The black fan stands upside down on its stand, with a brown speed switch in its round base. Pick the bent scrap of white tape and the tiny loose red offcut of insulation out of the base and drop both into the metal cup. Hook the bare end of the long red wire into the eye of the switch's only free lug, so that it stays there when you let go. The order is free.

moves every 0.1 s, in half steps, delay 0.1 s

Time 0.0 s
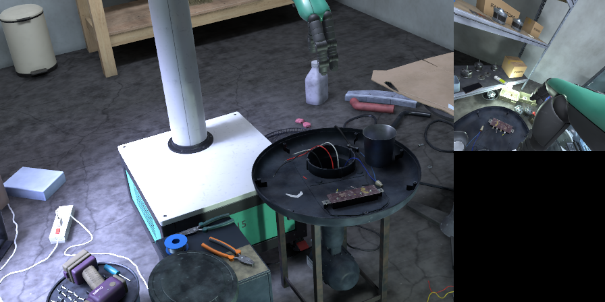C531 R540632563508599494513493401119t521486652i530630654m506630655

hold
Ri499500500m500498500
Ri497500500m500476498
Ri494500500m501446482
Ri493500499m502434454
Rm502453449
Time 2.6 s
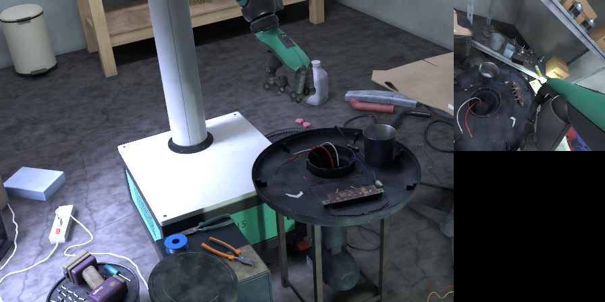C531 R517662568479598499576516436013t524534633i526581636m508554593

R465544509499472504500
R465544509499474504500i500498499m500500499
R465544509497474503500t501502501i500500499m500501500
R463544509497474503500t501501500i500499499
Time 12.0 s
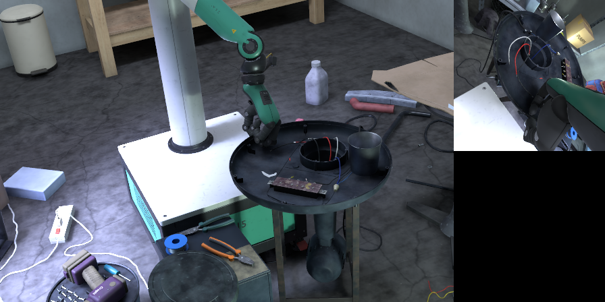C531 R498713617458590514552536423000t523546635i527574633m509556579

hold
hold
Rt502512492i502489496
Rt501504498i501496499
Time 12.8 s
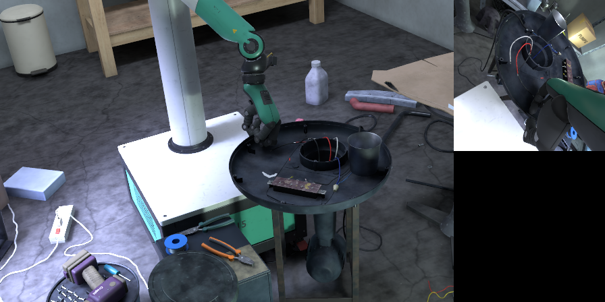C531 R498713617457589514552538423002t523544635i527576633m509556579

Rt500494499i499504501m500499503
Rt501494499i499505502m500499507
Ri499506502m500500507
Ri499505502m500500508
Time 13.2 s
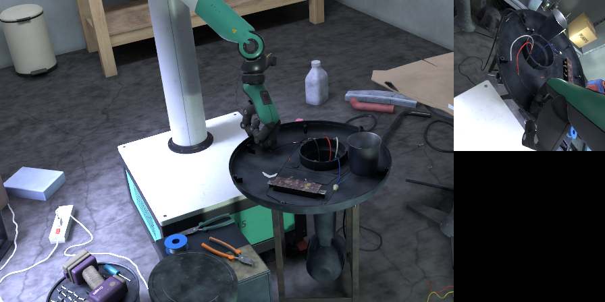C531 R497713617456589515552538423010t524538634i526582634m509555585

Ri499503502m500500507
Rm500499506
Rt500501500
Ri500500501
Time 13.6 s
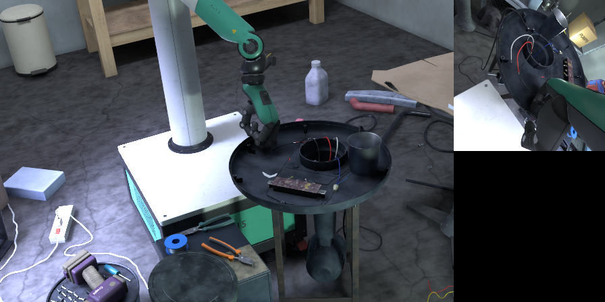C531 R497713618456589515552538424011t524537634i525584636m508554592

hold
R500498500
R500492500501502504500i500499500
R500484500502502508500
R502470500503504512500
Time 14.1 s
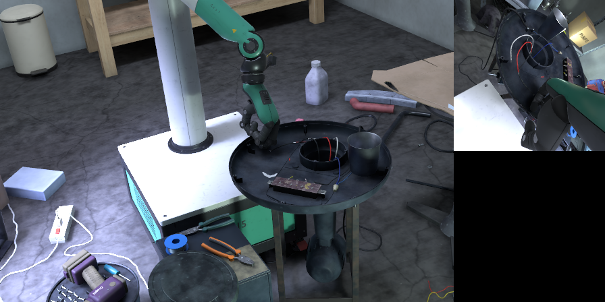C531 R497712618454588516550540423010t524538634i525583636m508554592

R503460495502508516500i500498499
R504456484497516513500i501497499
R506460476491526506500i501496500
R505474472488530501500i500497500
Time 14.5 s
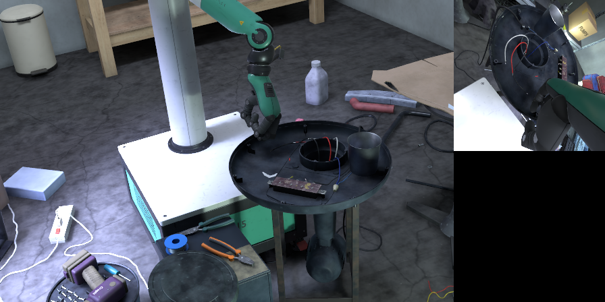C531 R497703616449584520539543419009t524538634i526581635m508554592

R504486468486530495500
R502494468485532491500
R503496470483530492500
R505498470483528492500
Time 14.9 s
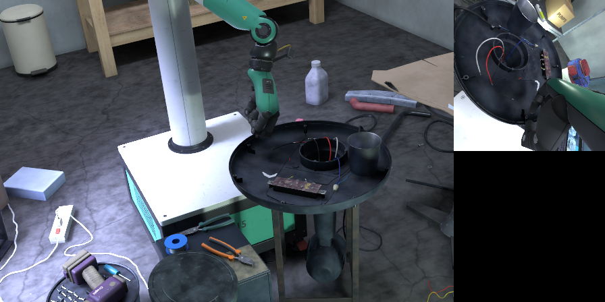C531 R498700609458588523519533408008t524538634i526579636m509554592

R505498470483528490500
R503498470482528488500
R503498470484530487500
R503498470484530487500
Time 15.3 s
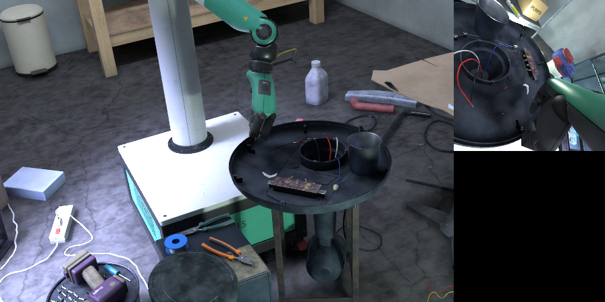C531 R500700602470594519500520402008t524538634i526579636m509554592

R503496472484528487500
R501498473484528487500
R503498470484528486500
R503498470484526486500
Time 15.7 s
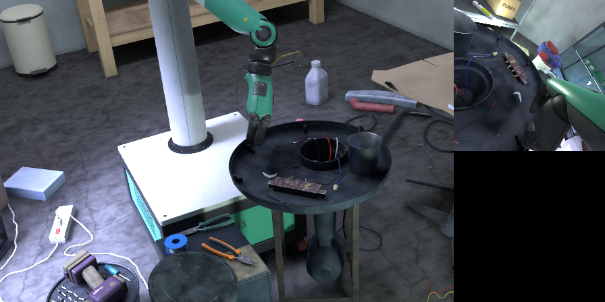C531 R501700595484598514479510403008t524538634i526579636m509554592

R503498470484526486500
R505500470484528486500
R504502468483528484500
R504504468483526484500
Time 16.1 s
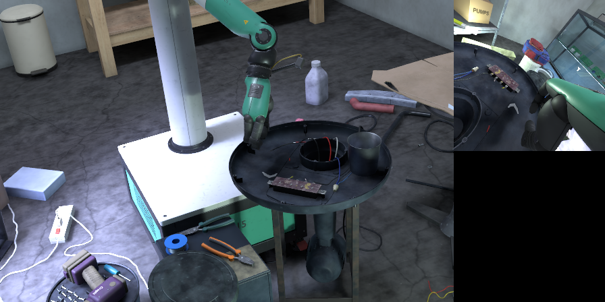C531 R503700588498600504459503409008t524538634i526579636m509554592

R502510468483524484500
R504524466486522487500
R504536468489516490500
R504538476494508493500
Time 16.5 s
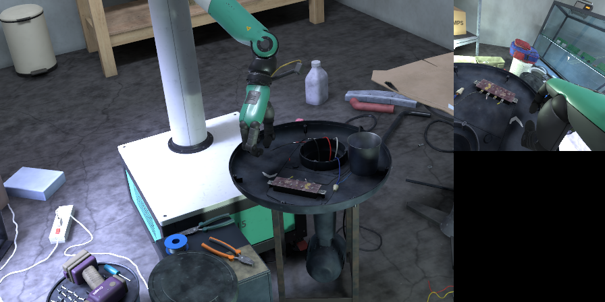C531 R504704580509599492444499417008t524538634i526579636m509554592

R500532485
R500520492
R501512496500500502500
hold
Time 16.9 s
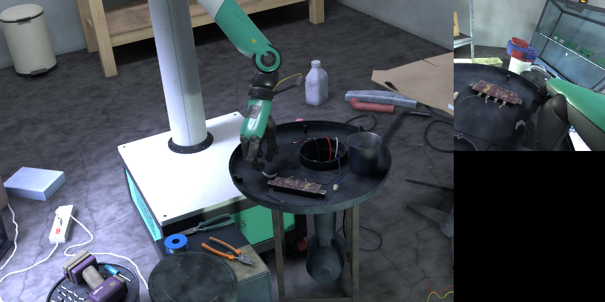C531 R504710577511599491442499418008t524538634i526579636m509554592

hold
R500500500
R500510498
R501516498
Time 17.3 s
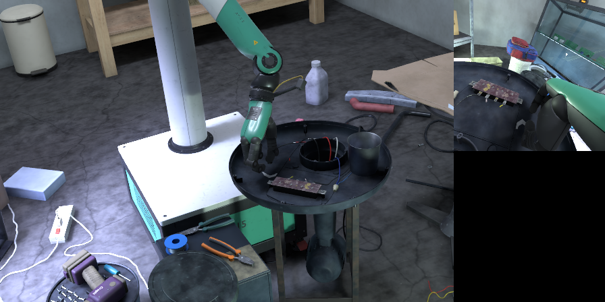C531 R504711577511599491442499419008t524538634i526579636m509554592

R501520498
R501520498
R500516500502502500500
R500512500
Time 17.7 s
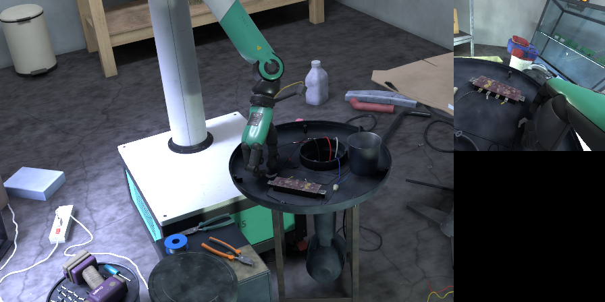C531 R504715576511599491442498418008t524538634i526579636m509554592

R500510500500500500500
R500510500
R500510500
R500508500
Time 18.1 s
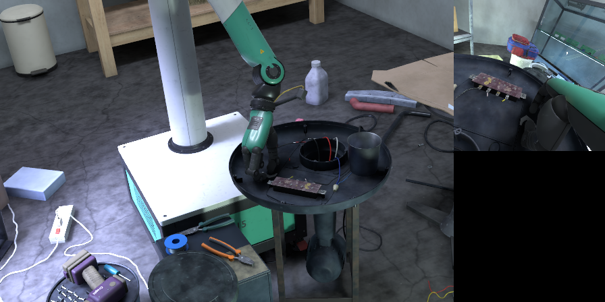C531 R505718576511599491442499419008t524538634i526579636m509554592

hold
Rt500498500
Rt501500500i501498499m500500499
Rt501502500i501496499m500499496
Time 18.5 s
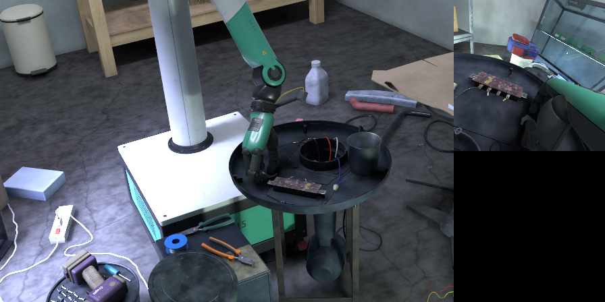C531 R505718576511599491442499419007t524539632i526578635m509554592

hold
Ri500498500m500500496
Rm500500496
Rm500500496
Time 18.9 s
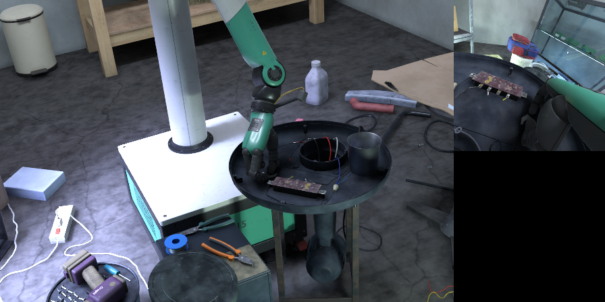C531 R505719576511599491442499419003t524540632i527575634m509554588

Rm500500497
Rm500501498
Rm500501500
hold
Rm500500501
Rm500500501
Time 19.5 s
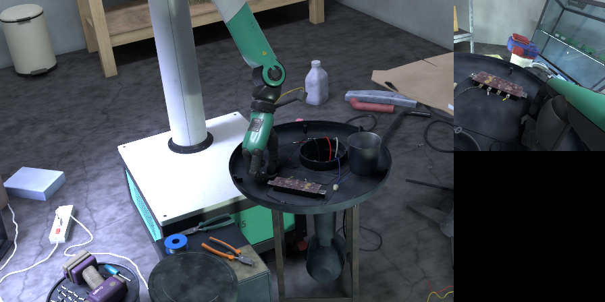C531 R505719576511599491442499419003t525541632i527575634m509554585

R500498500i500500501m500500501
Rm500500501
R500498500
R500498500t500501500i500499500m500500501
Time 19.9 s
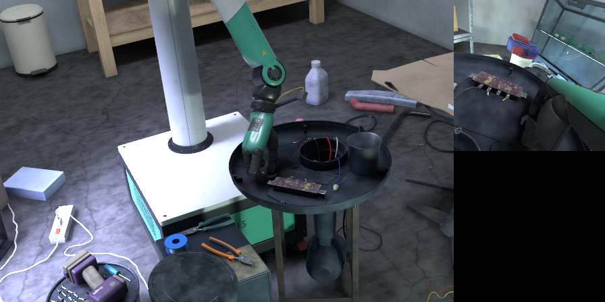C531 R505718576511599491442499419003t525541632i527575635m509554586

R498498500
hold
R500498500t499504501i500496501m500500507
R502496500
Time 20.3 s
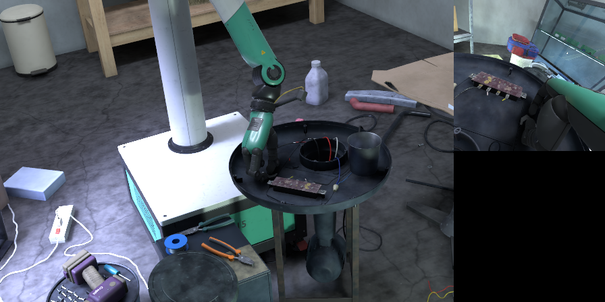C531 R505718576511599491442499419001t524542632i527573635m509554588

R500494500t500504501i501496501
R500492500t500504500i500495500
R498492500i500495500
R500494500t500504500i500496500
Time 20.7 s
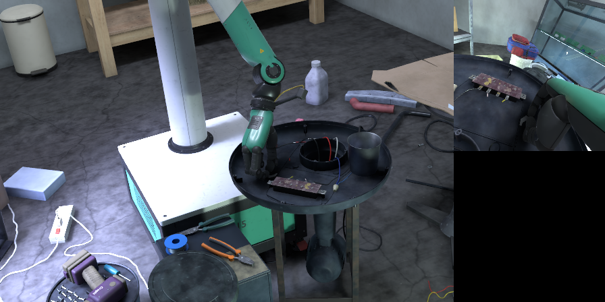C531 R505717576511599491442499419000t524547633i527567636m509554593

Rt500504500
Rt500499500i500499499
Rt500499500
Rt500497499i500502499
Rt500494500i499507500
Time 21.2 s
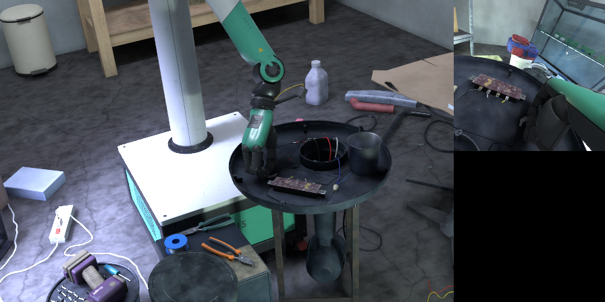C531 R505716576511599491442499419000t524547633i528566636m509554593

Rt500493500i499509500
hold
hold
hold
